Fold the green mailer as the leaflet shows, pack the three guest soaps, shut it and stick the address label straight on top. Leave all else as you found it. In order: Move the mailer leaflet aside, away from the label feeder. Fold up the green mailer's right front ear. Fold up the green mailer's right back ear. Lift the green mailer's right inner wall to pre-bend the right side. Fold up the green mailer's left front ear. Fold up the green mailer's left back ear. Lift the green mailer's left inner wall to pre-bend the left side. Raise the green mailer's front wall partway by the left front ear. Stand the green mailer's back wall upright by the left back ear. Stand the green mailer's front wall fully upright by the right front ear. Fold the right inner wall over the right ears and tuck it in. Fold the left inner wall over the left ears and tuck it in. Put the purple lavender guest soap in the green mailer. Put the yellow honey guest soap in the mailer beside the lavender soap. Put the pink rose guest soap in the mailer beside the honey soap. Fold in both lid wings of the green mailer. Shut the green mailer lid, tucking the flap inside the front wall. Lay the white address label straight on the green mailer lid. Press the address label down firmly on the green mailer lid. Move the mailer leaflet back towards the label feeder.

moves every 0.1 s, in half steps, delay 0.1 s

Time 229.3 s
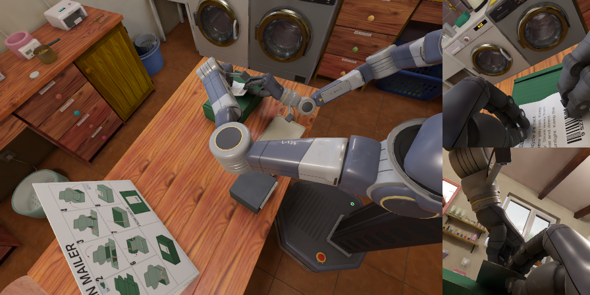C560 R507655404410532530475406524000t514541624i522552625m507551626r490543556l478542551e629640408 L488658414503599514479514403000t515455623i524449625m506450625r490459561l478460555e494601306

R500496500t500503499i500499499m499497499 L503506499i497511495r500499497l501499498
Rt500499500i500501500m500501500 Ll501499498
R500494500t500498500i500502500m500502500 Li496510495m501507496r500499498l500499498
Rt500497500i500503500m500504500 Lr500499498
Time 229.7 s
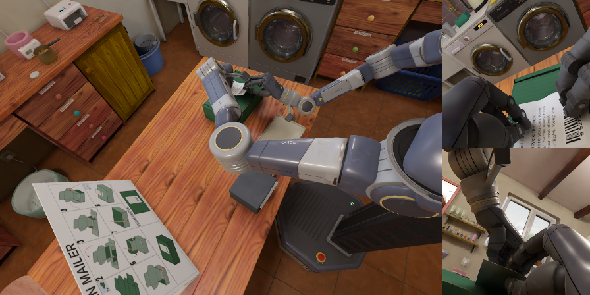C560 R507654404410532530475406525000t514540624i523553624m507552626r490543556l478542551e629640408 L488658414503599514479514403000t515450622i525450625m504454623r490458557l479459552e494602307

R499496502t500496500i500504500m500504500
R500496500t500492501i500506501m500509500r500500503l500498504
Rt500491501i500505501m500507500r500499504l500499503
R505498498t501492501i501504501r500498507l501498506 Lt502486493i497509496m501505497r500499499l500500499
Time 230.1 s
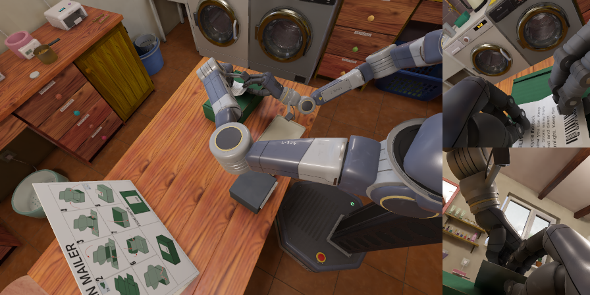C560 R506654405410532530475406525010t514534624i523559625m507559626r490542557l478541553e629640408 L488658414503599514479514403000t515450622i524449625m504454623r490457556l478458551e494602307

R508498497t501494500r500499504l500500503 Lt501495497i499504499m501501500r500499498l500499498
R510498497t501497500r500500504l500500503 Lt500503501i500500501m501497502
R512498496r500500502l500500502 Lt499504501i500499501r500500501l501500501
R515498493t501502500r500500502 Lt498503500r500501503l501502503
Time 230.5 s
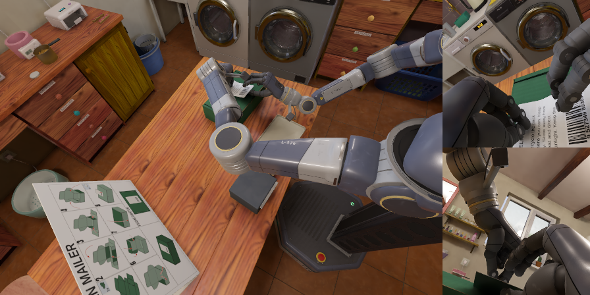C560 R508654405410532530475406524021t515526625i524561626m507562626r490541563l478540557e631640408 L488658414503599514479515403000t516452622i525448626m505454623r490456554l478457549e494602306

R518498492r500500502 Lr500502504l501502504
R520498493t501504499l501500501 Lt499502500m500497502r500502503
R514498492t500504499r500499501 Lt499502500r500501503l500501502
Rt500505499l501499501 Lt499503500
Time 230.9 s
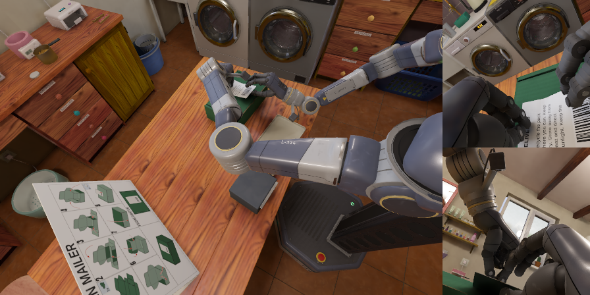C560 R511654404410532530475406525020t515527625i524561626m507562626r490541565l478540559e633640408 L489658414503599514479515403000t516453622i525447626m505454624r490458559l478459553e494602306

hold
Rt500503500 Li501500500m499496502l501500501
hold
hold
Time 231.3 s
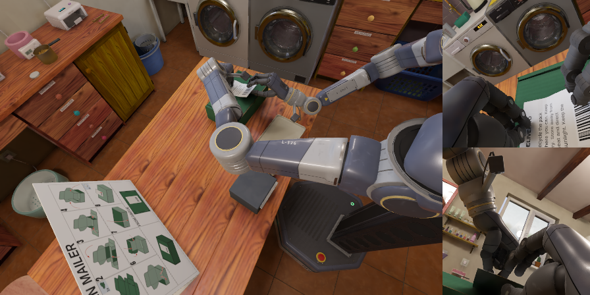C560 R511653403410532530475406525015t516532624i524561626m507562626r490540566l479539559e634640408 L489658414503599514479515403000t516454621i525447626m505454624r490459560l479460554e494602307

R500500500 Li499500500
R500500500 Li499500500m500497501
R500500500
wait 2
L500508496
